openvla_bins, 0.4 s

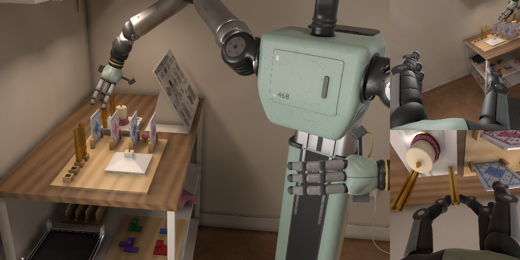R -371 -126 1673, -38 86 33, -7 33 -94, 8, tips 0 -14 143, 23 78 145, 0 12 145, -23 77 145. L 216 89 846, -94 2 34, 34 -2 94, 126, tips 0 76 145, 23 -74 147, 0 -74 147, -23 -74 147. Base. Camera 1536, 2 -92 -40

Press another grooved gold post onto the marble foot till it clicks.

128 125 127 128 128 128 0 128 108 139 128 128 128 128 159 149 128 128 128 128 128 128 128 128 128 255 128 128 128 128 128 128 128 128 128 128 128 128 128 128 128
